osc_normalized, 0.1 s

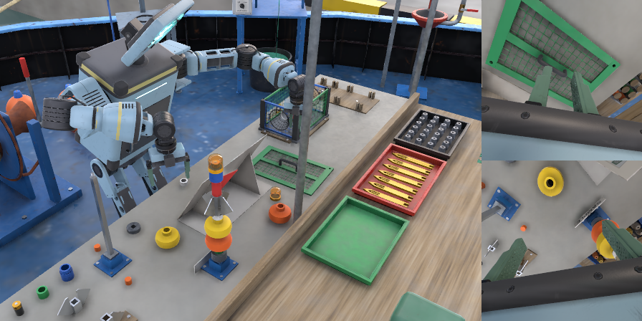R 470 -263 347, 0 1 -100, 56 83 1, 110. L 525 501 207, 0 0 -100, 92 40 0, 29. Base. Camera 1396 -1135 1300, -48 66 -58, 81 58 0

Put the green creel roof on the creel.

[0.000, 0.000, 0.000, 0.000, 0.000, 0.000, -1.00, -0.001, -0.023, -0.044, 0.001, 0.000, 0.108, 0.45, 0.000, 0.000, 0.000]
